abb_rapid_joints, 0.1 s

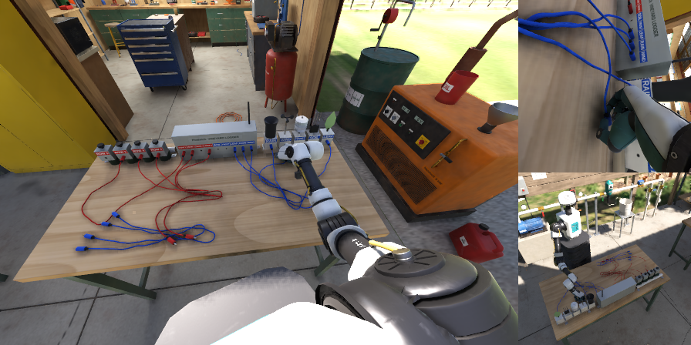R joints 25 22 76 34 -57 -63, 602 -399 4, 36 -37 -86, 72 70 0, 0, tips 18 35 104, 19 57 106, 6 43 71, -10 40 62, -21 39 56. Torso joints 395. Base. Head -22 48. Camera 71 -34 635, 61 -25 -75, -37 -93 0
MoveAbsJ [25.4,22.4,76.2,33.8,-56.8,-62.8], vmax, fine, tool0;
g_MoveTo 0.0;
Set_thumb [17.8,35.3,104.2];
Set_index [18.6,57.2,106.3];
Set_middle [6.4,43.3,70.6];
Set_ring [-9.7,40.1,62.4];
Set_little [-20.9,39.1,56.3];
Set_torso [394.9];
Set_base [0.0,0.0,0.0];
Set_head [-21.9,48.0];

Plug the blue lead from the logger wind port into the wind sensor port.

MoveAbsJ [25.4,22.3,76.2,33.8,-56.9,-62.8], vmax, fine, tool0;
Set_thumb [18.8,41.8,102.8];
Set_index [20.2,49.7,103.9];
Set_middle [6.4,43.3,68.4];
Set_ring [-9.8,40.1,59.7];
Set_little [-20.5,39.7,54.1];
Set_base [-0.1,0.3,0.0];
